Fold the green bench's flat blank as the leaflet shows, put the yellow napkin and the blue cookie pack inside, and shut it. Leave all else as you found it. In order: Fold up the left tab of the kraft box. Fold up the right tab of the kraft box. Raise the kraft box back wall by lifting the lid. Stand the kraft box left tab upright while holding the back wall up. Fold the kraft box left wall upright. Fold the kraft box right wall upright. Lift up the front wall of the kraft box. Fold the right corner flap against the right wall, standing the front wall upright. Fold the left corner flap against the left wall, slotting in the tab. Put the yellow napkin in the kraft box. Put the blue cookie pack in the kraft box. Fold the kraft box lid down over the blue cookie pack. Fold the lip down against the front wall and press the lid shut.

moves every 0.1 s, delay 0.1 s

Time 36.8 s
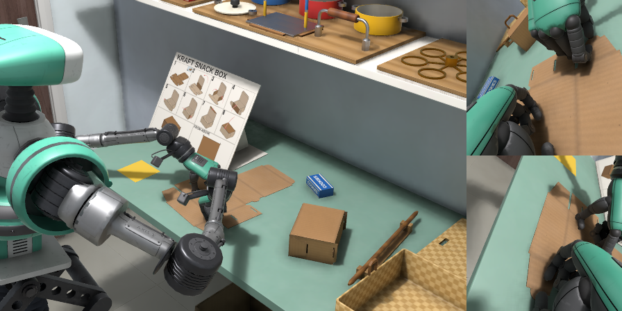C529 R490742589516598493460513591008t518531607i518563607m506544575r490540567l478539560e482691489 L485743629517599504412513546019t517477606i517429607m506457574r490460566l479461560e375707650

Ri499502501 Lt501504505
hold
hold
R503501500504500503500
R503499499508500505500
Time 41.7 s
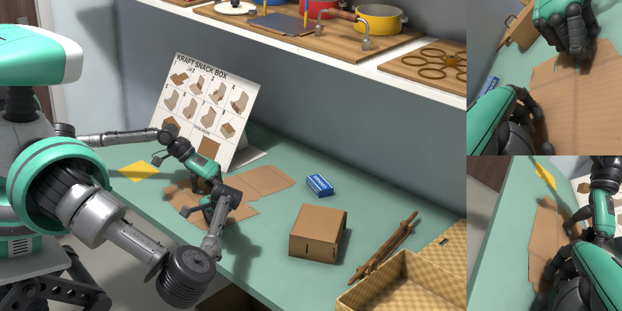C529 R488743591508599512463491593010t517529606i518564608m506544575r490540567l478539560e479692482 L485744629517599504412513546019t517477605i517429607m506457574r490460566l479461560e375707650

R500498504488501495500i500499500
R500498504488501495500
R500498505490500496500t500508497
R499498505492500497500
R499499504495500498500t500506497
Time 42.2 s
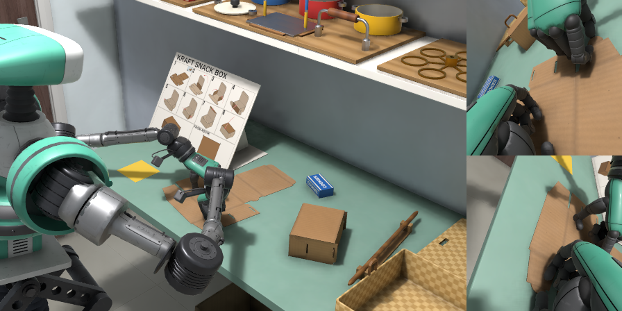C529 R488742590516599493464512593008t517531607i518564608m506544575r490540567l478539560e482691490 L485744630517599504412513546019t517477605i517429607m506457574r490460566l479461560e375707650

Rt500505498
Rt500503499 Lt506503504
Rt500500501 Lt506503505
R502502501t500498501
Rt499497502 Lt505504505
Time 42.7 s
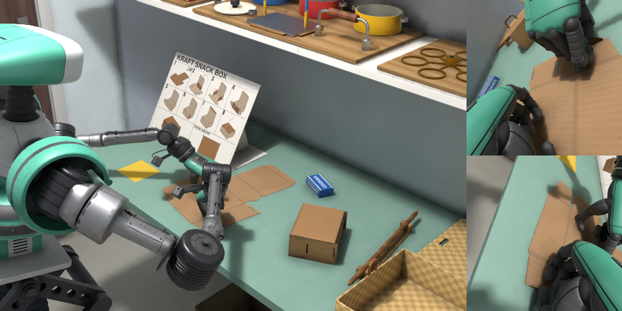C529 R488741591517598490464515592002t518536604i518564608m506544575r490540567l478539560e483690492 L485744630517599504412513546019t517477605i517429607m506457574r490460566l479461560e375707650

Rt499496503
Rt499496503
Rt499496503
hold
Rt500498501 Lt505504505
